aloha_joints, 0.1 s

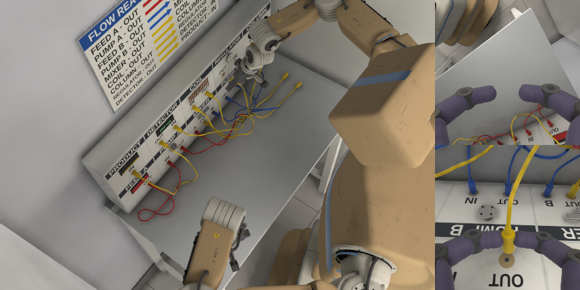R joints 93 45 -113 91 -56 -22 60, 515 -379 163, 44 -13 -89, 29 96 0, 7, tips 0 -11 128, 0 12 129. L joints 103 32 -102 125 -73 0 43, 334 180 231, 9 -11 -99, 77 64 0, 22, tips 0 20 130, 0 -19 131. Torso joints 661. Base. Camera 134 492 1390, 25 -44 -86, -93 -35 -9
[1.805, 0.551, -1.784, 2.183, -1.282, 0.008, 0.754, 0.17, 0.000, 0.020, 0.130, 0.000, -0.019, 0.131, 1.617, 0.791, -1.965, 1.586, -0.974, -0.391, 1.050, 0.05, 0.000, -0.011, 0.128, 0.000, 0.012, 0.129, 0.661, 0.000, 0.000, 0.000]

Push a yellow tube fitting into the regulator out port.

[1.805, 0.551, -1.784, 2.183, -1.282, 0.008, 0.753, 0.17, 0.000, 0.020, 0.130, 0.000, -0.019, 0.131, 1.619, 0.756, -1.957, 1.507, -1.001, -0.325, 1.041, 0.00, 0.000, 0.005, 0.117, 0.000, -0.016, 0.106, 0.661, 0.000, 0.000, 0.000]
